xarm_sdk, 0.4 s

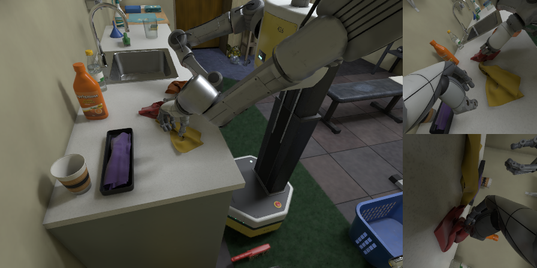R 545 -82 971, 71 -56 -43, 63 78 1, 0, tips 18 48 132, 25 61 135, 7 59 135, -11 56 131. L 559 187 1042, 3 -5 -100, -48 88 -6, 30, tips 15 -27 134, 25 -73 135, 6 -74 135, -11 -74 131. Base. Camera 641 734 1505, -23 -72 -66, -96 28 3
right.set_servo_cartesian([544.8, -82.0, 970.9, 178.9, 64.7, 140.1])
right.set_gripper_position(0)
right.move_thumb(18.3, 48.0, 132.1)
right.move_index(25.1, 61.2, 135.1)
right.move_middle(6.8, 59.4, 134.8)
right.move_ring(-11.2, 56.1, 131.2)
left.set_servo_cartesian([558.5, 187.2, 1042.1, -176.7, 0.2, -151.4])
left.set_gripper_position(249)
left.move_thumb(14.8, -27.3, 133.7)
left.move_index(25.1, -73.5, 135.4)
left.move_middle(6.2, -74.2, 135.2)
left.move_ring(-11.4, -74.3, 131.3)
base.move(0.0, 0.0, 0.0)

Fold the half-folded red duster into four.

right.set_servo_cartesian([557.2, -92.4, 987.5, 179.2, 60.7, 140.4])
right.set_gripper_position(3)
right.move_thumb(18.3, 57.9, 128.0)
right.move_index(23.6, 52.5, 131.9)
right.move_middle(6.6, 55.8, 133.3)
right.move_ring(-11.3, 56.5, 131.2)
left.set_servo_cartesian([558.5, 187.1, 1042.2, -176.8, 0.2, -151.4])
left.set_gripper_position(248)
left.move_thumb(15.0, -26.8, 133.9)
left.move_ring(-11.4, -74.3, 131.5)
